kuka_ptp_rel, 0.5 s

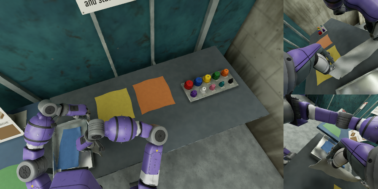R joints 148 35 -67 105 121 -80 -9, 426 -2 171, 0 0 -100, 0 100 0, 0, tips 16 42 122, 24 53 125, 6 51 124, -10 43 56. L joints 150 16 -78 53 123 -89 -44, 604 -1 169, 0 1 -100, 0 100 1, 0, tips 18 -39 122, 23 -53 125, 5 -46 125, -10 -43 56. Torso joints 189. Base. Camera 205 -284 989, 46 -8 -88, -30 -95 -8

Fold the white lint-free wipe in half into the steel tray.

R: PTP_REL {A1 0.22, A2 -5.22, A3 -1.62, A4 -2.24, A5 -2.47, A6 2.20, A7 1.84}
L: PTP_REL {A1 -1.21, A2 4.09, A3 1.02, A4 1.38, A5 -0.13, A6 -1.58, A7 -2.17}
